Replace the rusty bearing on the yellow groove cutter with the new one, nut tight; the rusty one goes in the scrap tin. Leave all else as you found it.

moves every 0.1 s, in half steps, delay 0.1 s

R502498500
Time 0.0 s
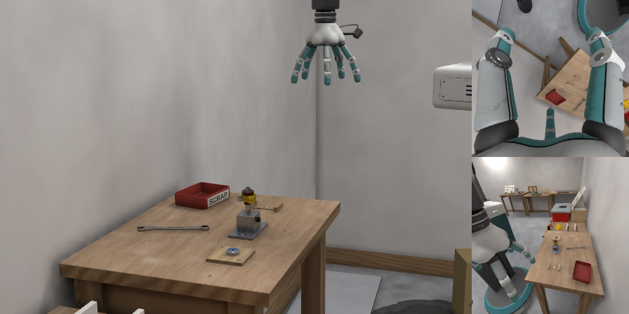C514 R560550695500600500437500422158t500410647i585472647m553573647r447573647l415472647e614437624

Ri502499499l498499499
Ri510497495l490497495
Ri519494489l481494489
Ri518494489l482494489
Ri516495489l484495489
Ri512496490l488496490
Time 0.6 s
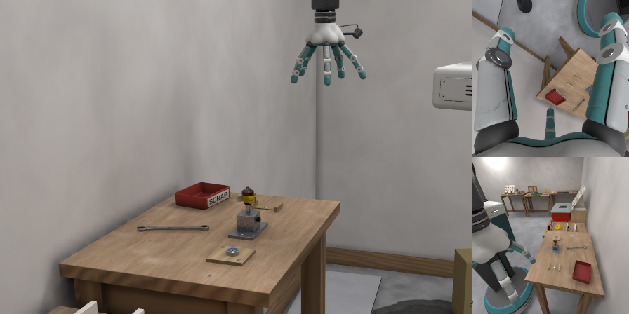C514 R560550695500600500437500422158t500410647i604466636m553573647r447573647l396466636e614437624

Ri507498494l493498494
Ri505499496l495499496
hold
R504500499t500504500m498497500r502497500
R504502499t500507500m496494500r504494500
Rt500510500m494492500r506492500
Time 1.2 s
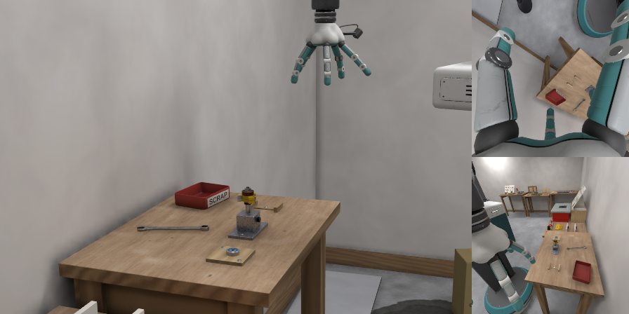C514 R560550695500600500437500422158t500411647i613464629m552572647r448572647l387464629e614437624

Rt500510500m494492500r506492500
Rt500509500m494491500r506491500
Rt500507500m494491500r506491500
Rt500505500m494491500r506491500
Rt500505500m493491500r507491500
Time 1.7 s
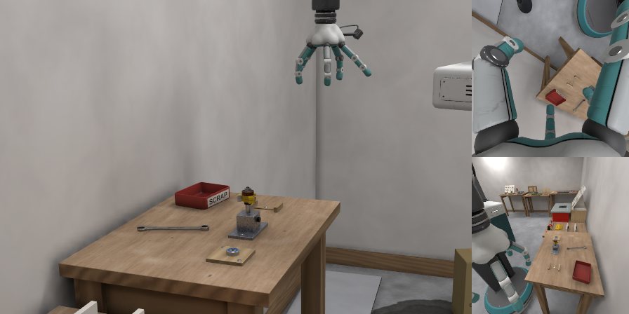C514 R560551695500600500437500422129t500427647i613464629m542558647r458558647l387464629e614437625

Rt500506500m493491500r507491500
R503498497t500507500m493491500r507491500
R503496497t500508500m493491500r507491500
Rt500508500m493491500r507491500
R502498500t500509500m493491500r507491500
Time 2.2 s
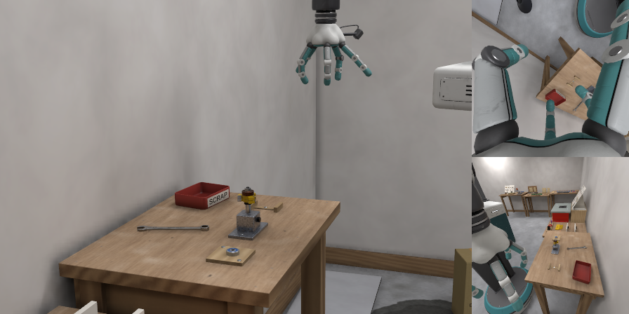C514 R560550695500600500437500422100t500436647i613464629m532545647r468545647l387464629e614437624

Rt500509499m493490497r507490497
Rt500508500m493490493r507490493
Rt500509500m493490490r507490490
Rt500510500m494491488r506491488 B505507500
Rt500511496m494492492r506492492 B513519500
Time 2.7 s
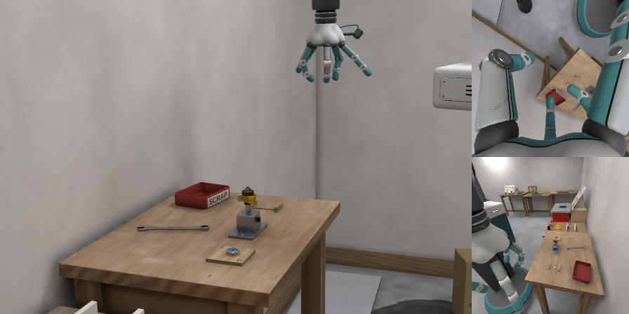C514 R560550695500600500437500422067t500450647i613464629m521530639r479530639l387464629e613437624

Rt500511492m494492495r506492495 B521531500
Rt500511489m495493499r505493499 B526538500
Rt500511489 B527538500
Rt500511493m498497500r502497500 B521531500
Rt500509497 B512518500
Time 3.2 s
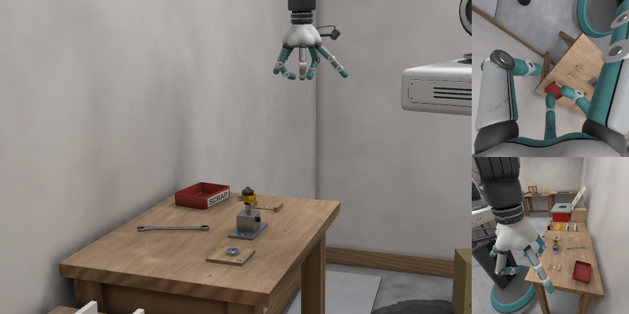C514 R541551689500600500437500422040t500466636i613464629m515520633r485520633l387464629e595437619

Rt500507500
Rt500495502m499498499r501498499
Rt500502497i496501503m496494496r504494496l504501503
Rt500503499i500499500m499500500r501500500l500499500
Rm501501501r499501501
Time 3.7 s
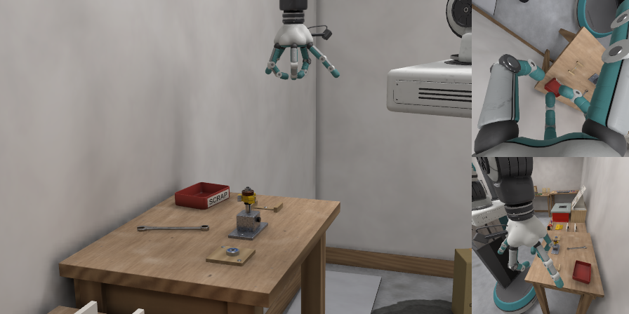C514 R538550688500600500437500422029t500473632i611464630m512516631r488516631l389464630e590437617

Ri502499499m502503502r498503502l498499499
hold
hold
hold
hold
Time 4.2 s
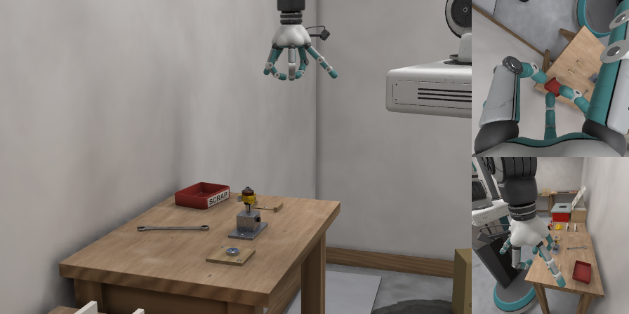C514 R536550688500600500437500422030t500477633i612463629m513518633r487518633l388463629e590437617

R494508485500514500500
R488518466500528500500
R479528447500544500500
R473536432500558500500
R469544421500568500500
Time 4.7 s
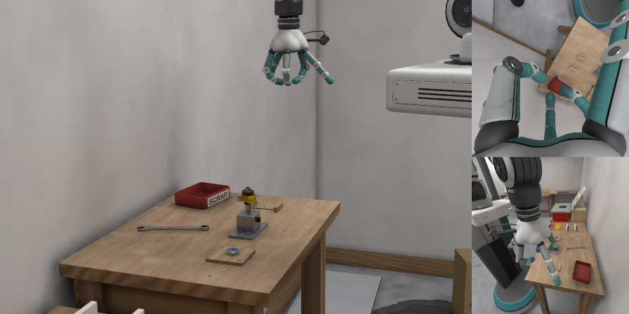C514 R533556679500600500419500441030t500477633i613463629m513518633r487518633l387463629e587437614

R465548414500576500500
R462550410500580500500
R464552410500580500500
R464552410500580502500
R464550410500580502500
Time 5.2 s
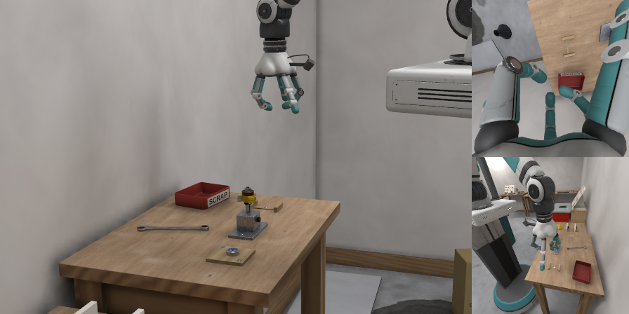C514 R522570655501600500401501511030t500477633i613463629m513518633r487518633l387463629e579438607

R464550410498580500500
R464550412498580500500
R464552412500578502500
R465550414500576502500
R469544423499570502500
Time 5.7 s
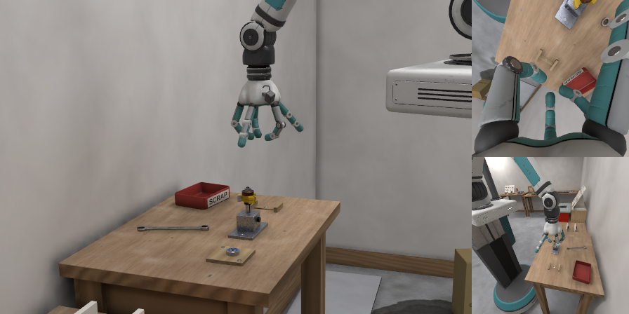C514 R511585630501600501435500576030t500477633i613463629m513518633r487518633l387463629e567444600

R474536436499560502500
R482524453498544500500
R489516470498528500500
R497506486500514502500
R501500496
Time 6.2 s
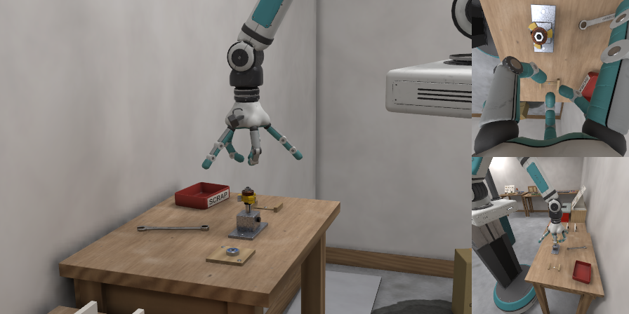C514 R505593617500600500474500596030t500477633i613463629m513518633r487518633l387463629e561448596

hold
hold
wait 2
R504498501
R505498503
hold
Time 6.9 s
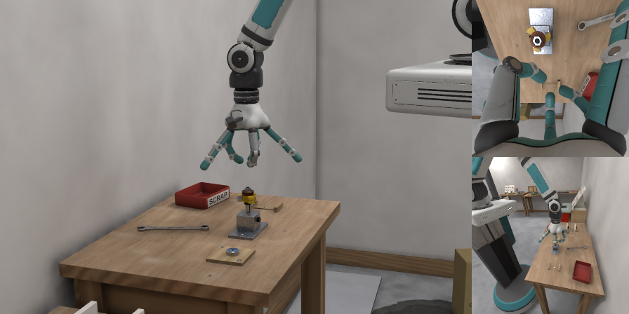C514 R505593617500600500474500597030t500477633i613463629m513518633r487518633l387463629e561447596

hold
R502498500
hold
R495496497500512500500
R484490492500532500500
R463496482500546500500
R437512470500550500500
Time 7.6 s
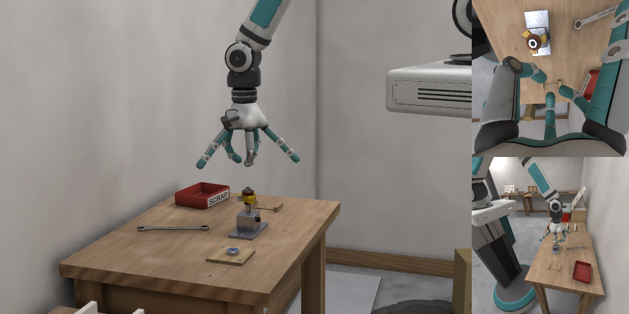C514 R502592615500600500490500600030t500477633i613463629m513518633r487518633l387463629e559449594

R421530463500554500500
R419546464500562500500
R433560469500566502500
R456572478500566502500
R476568487499556502500
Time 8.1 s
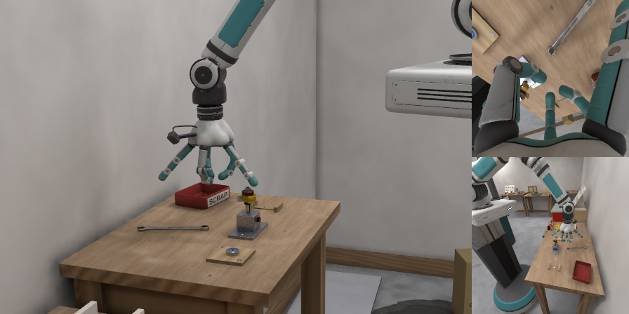C514 R481604606501600500546499589030t500477633i613463629m513518633r487518633l387463629e546467591

R491554496499540502500
R500532498500522502500
R502512500500508502500
hold
hold
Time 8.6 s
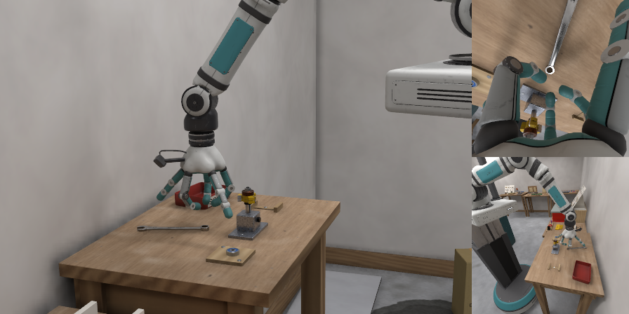C514 R479615605500600500567500574030t500477633i613463629m513518633r487518633l387463629e543474591

hold
R502516500
R501534498
R501542498
R501540498
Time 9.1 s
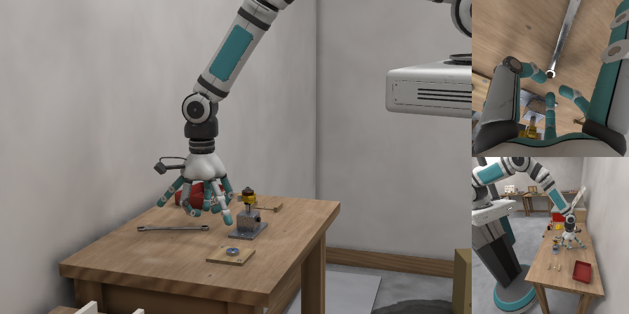C514 R478622605500600500567500574030t500477633i613463629m513518633r487518633l387463629e541479591

R502534500
R502528500
R504520499
R502512500
hold
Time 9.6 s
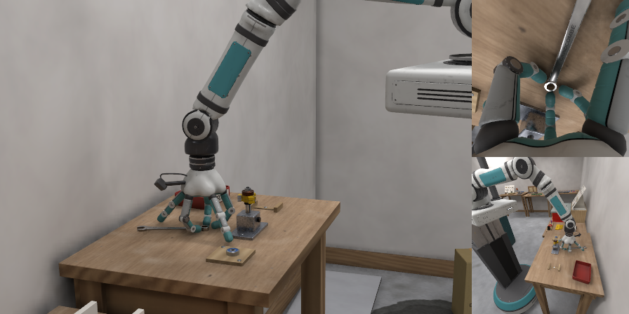C514 R478629604500600500567500574030t500477633i613463629m513518633r487518633l387463629e539485591

hold
hold
R504502501
R504504501
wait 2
R504500501t500503501m498498501r502498501
R504496501t500505501m498497501r503497501
Rt500505500m497496500r503496500
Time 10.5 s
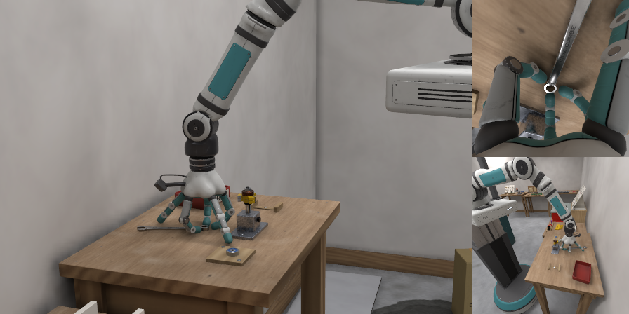C514 R478629604500600500567500574027t500479633i613463629m513518633r487517633l387463629e539485591

Rt500505500m497496500r503496500
Rt500505500m497496500r503496500
Rt500505500m497496500r503496500
Rt500503497i499500501m498497497r502497497l501500501
Rt500509491i495502504m495492492r505492492l505502504
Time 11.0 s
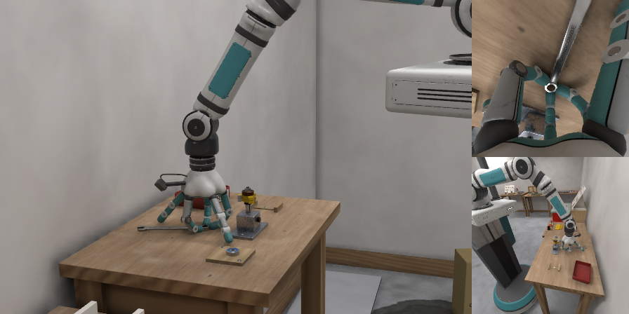C514 R479629605500600500567500574017t500484634i613463629m510514634r490514634l387463629e539485591

Rt500515486i494502505m491488487r509488487l506502505
Rt500516486i494502505m491488488r509487488l506502505
Rt500515487i494502505l506502505
Ri494502505l506502505
Ri494502505m492488489l506502505
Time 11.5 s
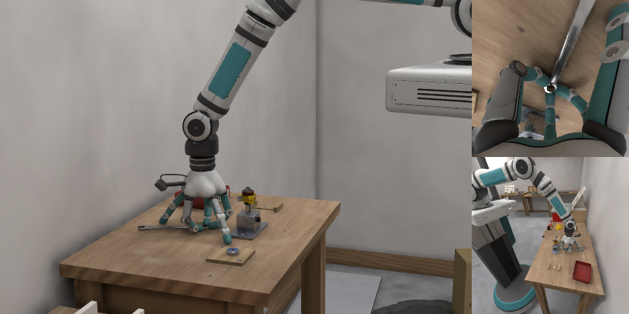C514 R479629605500600500567500574016t500485632i608465634m509513632r490513632l393465634e539485591

Ri494502505l506502504
Ri494502505l506502504
Ri504499497l495498496
Ri507498494l492497494
Ri505498495l490497492
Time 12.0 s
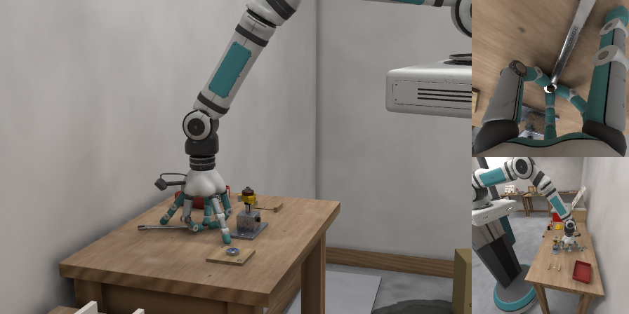C514 R479629605500600499567500574016t500485632i608465633m509513632r490513632l392465633e539485591

Ri505498495
Ri502499498r510488488l499500499
Ri501500500l502501502
Ri498501502
hold
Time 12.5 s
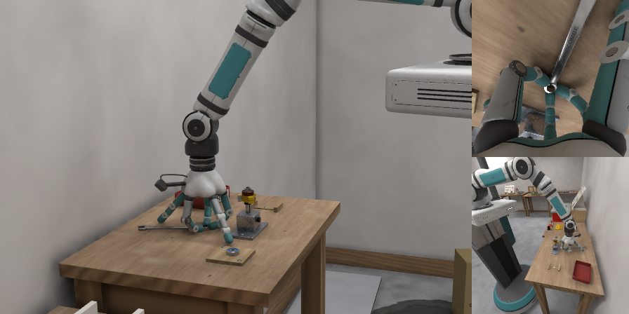C514 R479629605500600500567500574016t500485632i613463629m509513632r490513632l388464630e539485591

hold
hold
R504484499
R504468499
R502454501500498500500
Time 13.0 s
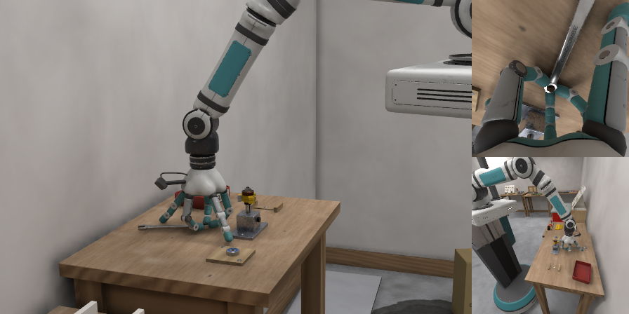C514 R479626604500600500567500574016t500485632i608465634m509513632r490513632l390464631e540483591

R507446502500494500500
R517430504500488502500
R532416507500486502500
R550418513500486502500
R568430517500484500500
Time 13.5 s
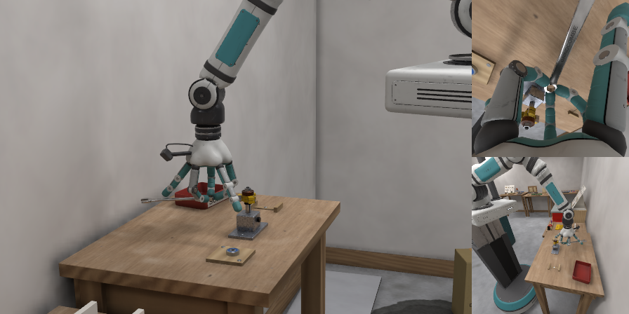C514 R485607606499600500559501581016t500485632i608465634m509513632r490513632l390464632e548464591

R581446520500484500500
R587458520500486500500
R592466521500486500500
R592466523500486500500
R592466523500486500500
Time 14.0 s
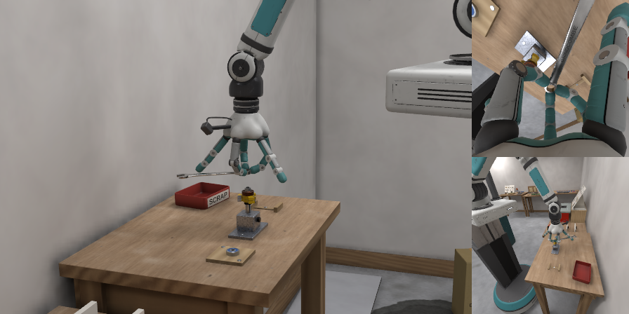C514 R509596612498600500547501588016t500485632i608465634m509513632r490513632l390464632e561446594

R592466521500486500500
R593468521500488500500
R594470523500486500500
R592482523498484500500
R590502522498482500500
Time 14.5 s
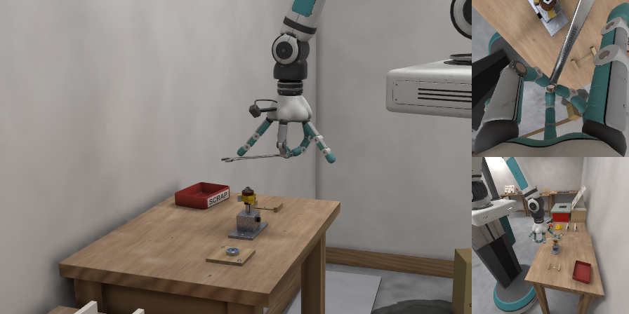C514 R531588617497600500535501594016t500485632i608465634m509513632r490513632l390464632e574436596

R570536516500482500500
R546560510500484500500
R524558507500488500500
R511542503500492500500
R504520499
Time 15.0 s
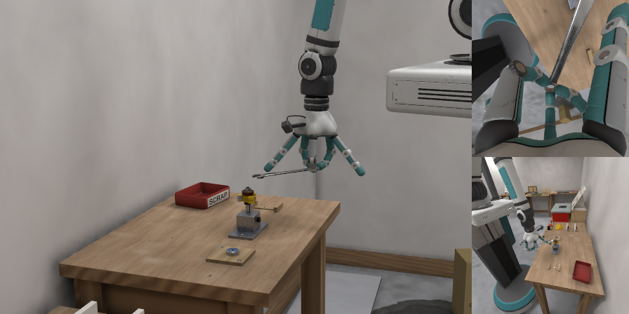C514 R545601621498600498521502598016t500485632i608465634m509513632r490513632l390464632e573441605

R504504499
hold
hold
R492500494
R485504487
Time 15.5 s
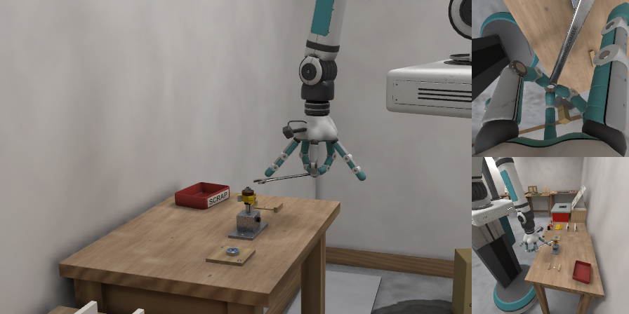C514 R544602620498600498521502598016t500485632i608465634m509513632r490513632l390464632e571442605

R487508489
R494510493500502502500
R497510495
R497510495
R494504493
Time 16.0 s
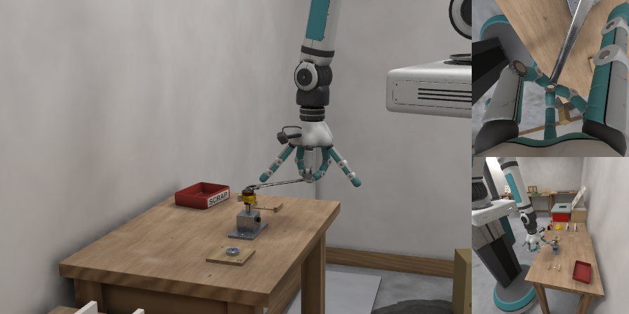C514 R541605618497600499522502598016t500485632i608465634m509513632r490513632l390464632e568445604

R492500492
R492498492
R492498492
R495498495
hold
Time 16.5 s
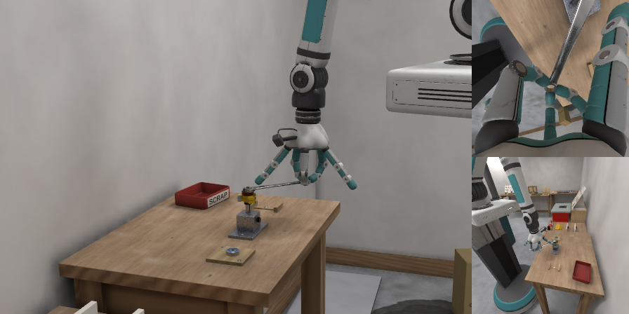C514 R539605615497600499522502598016t500485632i608465633m509513632r490513632l390464632e566445603

hold
R499498506500494500500
R497498513500488500500
R496498515500488500500
R495498514500488500500
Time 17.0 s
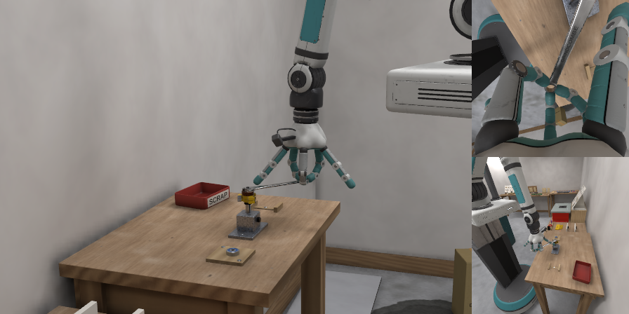C514 R538605618498600499515502599015t500485632i608465633m509513632r490513632l390464632e566446604

R494496516500488502500
R493496520500488502500
R491498521500488502500
R490498519500488502500
R493496514500492502500
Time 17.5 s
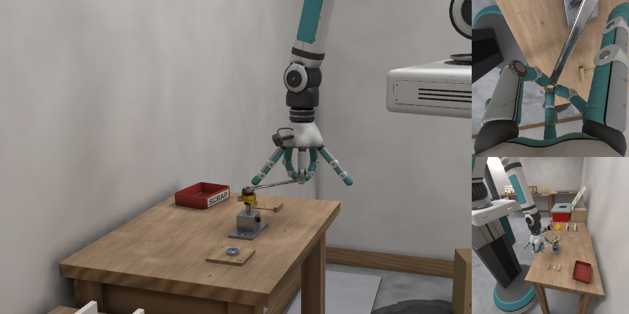C514 R536605621498600498503502600015t500484632i608465633m508513631r490512632l390464632e566447606

hold
hold
R490498517500490500500
R482498529500478500500
R475498535500472502500
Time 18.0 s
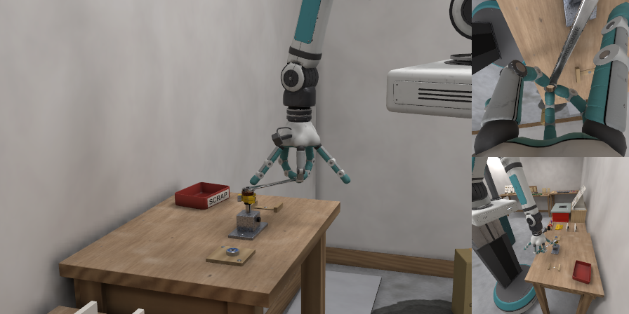C514 R534605624498600498494502600015t500484632i608465633m508512631r490512632l390464632e566448607

R473498533500472502500
R473496531500472502500
R472496529500470502500
R471498525500470502500
R471498524500472502500
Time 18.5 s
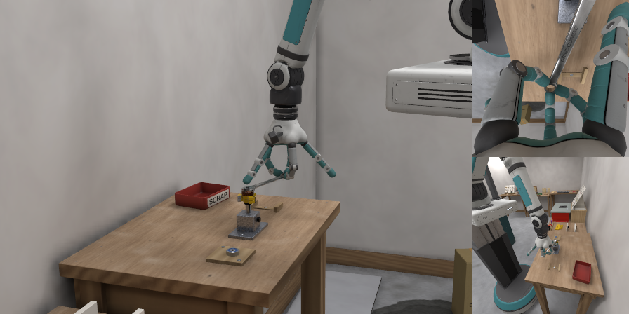C514 R526605631498600497467502594015t500484632i608465633m509513632r490513632l390464632e565451610

R470496522500472500500
R469498518500472500500
R470498513500474502500
R476498510500478502500
R491498504500490500500
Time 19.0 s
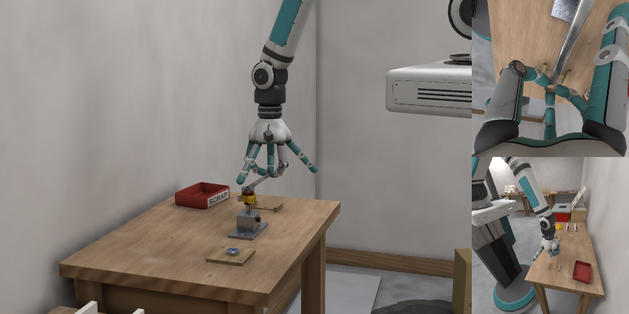C514 R517605636499600497445502583015t500485632i608465633m509513632r490513632l390464632e562455611

R506498499500502500500
R511496495500508500500
R512496497500508500500
R508496508
R507494519
